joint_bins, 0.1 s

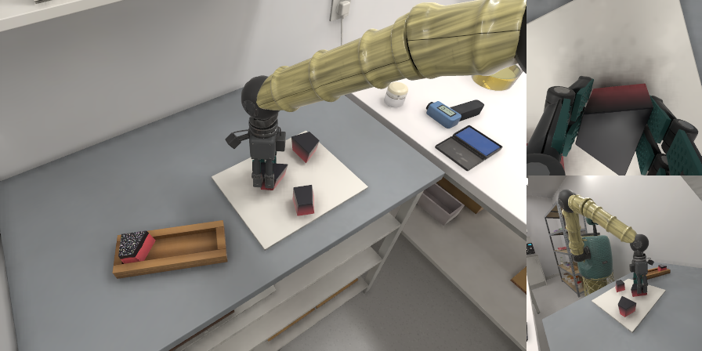R joints 140 10 25 95 -30 -53 -29, 777 -91 907, 0 0 -100, 88 -48 0, 53. Torso joints 483. Camera 247 110 1568, 60 -22 -76, -37 -93 -2

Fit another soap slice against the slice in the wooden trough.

129 128 128 128 128 127 128 99 128
